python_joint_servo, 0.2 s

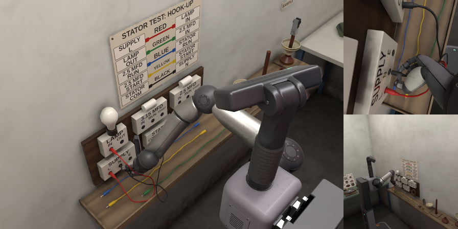R joints 113 -4 37 93 71 35 59, 554 84 97, 71 53 -45, -8 -58 -81, 1, tips 12 30 90, 15 48 93, 5 38 53, -9 36 46. Torso joints 823. Base. Camera -167 515 1181, 52 -50 -70, -70 -71 -1
arm.servo_j([1.980, -0.064, 0.649, 1.626, 1.233, 0.610, 1.034])
arm.gripper.move(0.001)
arm.move_thumb(0.012, 0.030, 0.090)
arm.move_index(0.015, 0.048, 0.093)
arm.move_middle(0.005, 0.038, 0.053)
arm.move_ring(-0.009, 0.036, 0.046)
torso.move(0.823)
base.move(0.000, 0.000, 0.000)

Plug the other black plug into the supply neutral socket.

arm.servo_j([1.979, -0.063, 0.648, 1.617, 1.240, 0.608, 1.025])
arm.gripper.move(0.000)
arm.move_thumb(0.017, 0.050, 0.076)
arm.move_index(0.020, 0.027, 0.076)
arm.move_ring(-0.009, 0.036, 0.047)
